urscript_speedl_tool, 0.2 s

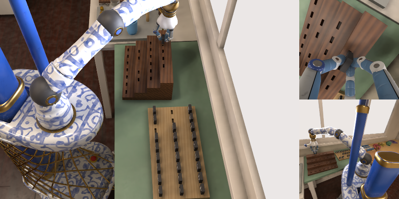R 79 1043 1109, -8 100 3, 100 8 0, 7, tips 0 -16 147, 6 7 144, -6 7 144. Base. Camera 1218, 1 81 58, 100 -1 0

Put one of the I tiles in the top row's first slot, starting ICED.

speedl(in_tool([0.001, 0.002, 0.025, 0.00, 0.00, 0.00]), a=5)
rq_move(255)
set_thumb([0.000, 0.000, 0.000])
set_index([0.000, 0.000, 0.000])
set_middle([0.000, 0.000, 0.000])
set_base([0.000, 0.000, 0.00])
